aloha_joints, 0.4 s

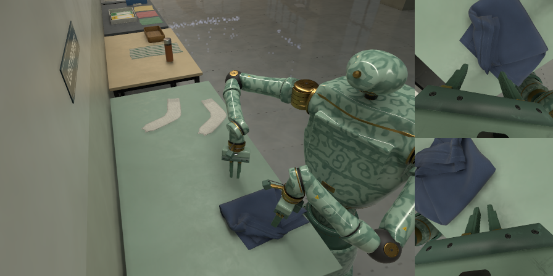R joints 93 74 -101 129 97 -76 36, 401 -276 938, 20 19 -96, 68 -73 0, 17. L joints 60 9 -58 105 108 -139 59, 425 -17 959, 8 -18 -98, -94 -34 -1, 69. Torso joints 330. Base. Camera 962 319 1791, -46 -63 -63, -80 60 -3
[1.054, 0.154, -1.004, 1.836, 1.885, -2.434, 1.033, 0.63, 1.624, 1.293, -1.755, 2.256, 1.691, -1.318, 0.621, 0.16, 0.330, 0.000, 0.000, 0.000]

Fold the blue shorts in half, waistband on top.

[1.076, 0.072, -1.044, 1.710, 1.864, -2.411, 0.741, 0.66, 1.583, 1.271, -1.775, 2.242, 1.585, -1.172, 0.568, 0.13, 0.330, 0.000, 0.000, 0.000]
